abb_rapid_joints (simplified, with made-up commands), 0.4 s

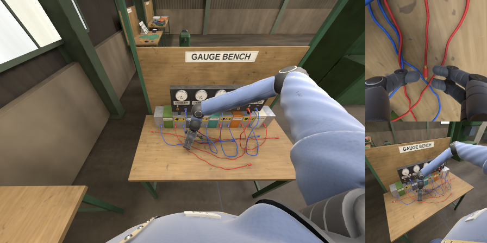R joints 86 35 -121 109 -52 -16 11, 659 -140 41, 7 11 -99, -84 54 0, 23, tips 0 -23 158, 15 22 160, -15 22 160. Torso joints 916. Base. Camera 137 -17 881, 67 -9 -74, -14 -99 0
MoveAbsJ [85.6,35.4,-120.6,108.8,-52.0,-15.6,11.4], v10, fine, tool0;
g_MoveTo 22.6;
Set_thumb [0.0,-23.4,158.2];
Set_index [15.2,21.6,159.9];
Set_middle [-15.2,21.6,159.9];
Set_torso [916.5];
Set_base [0.0,0.0,0.0];

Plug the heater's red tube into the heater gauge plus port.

MoveAbsJ [86.0,38.2,-121.2,110.9,-51.4,-16.3,7.8], v80, fine, tool0;
Set_thumb [0.0,-23.4,158.3];
Set_index [15.2,22.0,160.2];
Set_middle [-15.2,21.5,160.0];
Set_base [0.1,0.0,0.0];
